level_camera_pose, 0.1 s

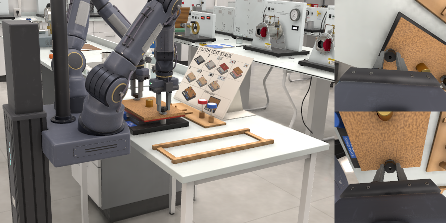R -4 505 1757, 0 100 1, 87 0 50, 31. L -125 505 1970, 1 100 0, 78 0 -62, 31. Base. Camera 593, 1 28 96, 100 -2 0
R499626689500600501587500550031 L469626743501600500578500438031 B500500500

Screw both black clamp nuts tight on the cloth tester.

R499626689500600501591500542023 L469626743501600500572500431019
